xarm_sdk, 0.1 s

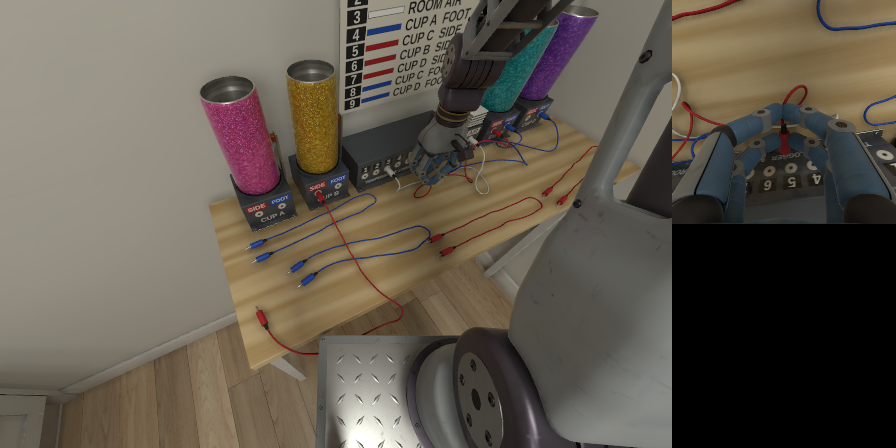R 755 -32 60, 0 0 -100, -28 96 -1, 0, tips 19 -7 144, 18 4 143, -18 11 146, -18 -11 146. Base. Head 0 55. Camera 304 190 493, 58 0 -82, 0 -100 0
arm.set_servo_cartesian([754.7, -32.2, 59.7, -179.7, 0.1, -163.9])
arm.set_gripper_position(0)
arm.move_thumb(19.0, -6.7, 144.3)
arm.move_index(18.4, 4.3, 143.3)
arm.move_middle(-18.4, 11.1, 145.6)
arm.move_ring(-18.4, -10.9, 145.7)
base.move(0.0, 0.0, 0.0)
head.move(0.0, 54.8)

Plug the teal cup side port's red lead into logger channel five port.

arm.set_servo_cartesian([767.0, -32.6, 49.9, -179.8, 0.1, -154.6])
arm.move_thumb(18.4, 7.8, 136.4)
arm.move_index(18.4, -16.0, 131.4)
arm.move_middle(-18.4, -16.9, 131.2)
arm.move_ring(-18.4, 16.3, 131.0)
